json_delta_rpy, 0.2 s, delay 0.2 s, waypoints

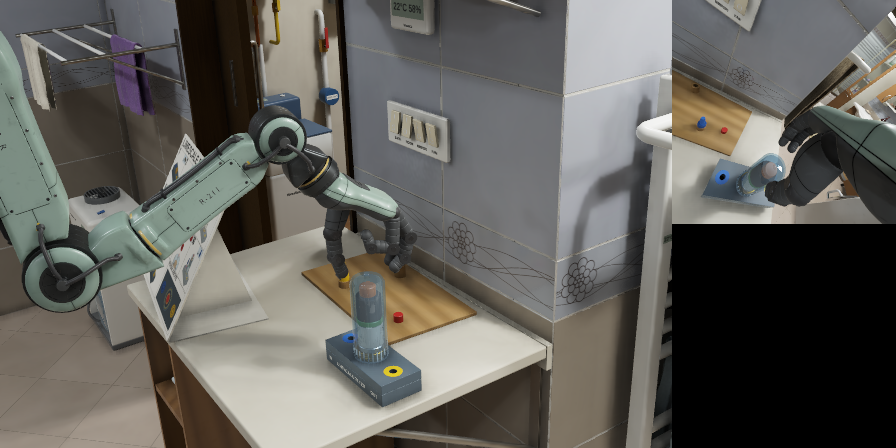R 565 -91 208, 0 -1 -100, 97 -24 0, 62, tips 19 15 149, 30 97 150, 8 97 150, -14 49 80. Base. Camera 6 -1056 753, 43 81 -39, 87 -49 -7

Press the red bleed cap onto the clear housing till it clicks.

{"arm": {"position": {"x": 0.1, "y": -0.8, "z": 12.4}, "rotation": {"roll": 0.2, "pitch": -0.1, "yaw": 16.5}, "grip": 0.55, "thumb": {"thumb_x": 0.0, "thumb_y": -0.4, "thumb_z": 0.3}, "index": {"index_x": 1.0, "index_y": -0.5, "index_z": 0.0}, "middle": {"middle_x": -0.1, "middle_y": -0.2, "middle_z": -0.1}, "ring": {"ring_x": 0.0, "ring_y": 0.0, "ring_z": 0.1}}, "base": {"forward": 0.8, "left": 0.0, "turn_left": 0.0}}
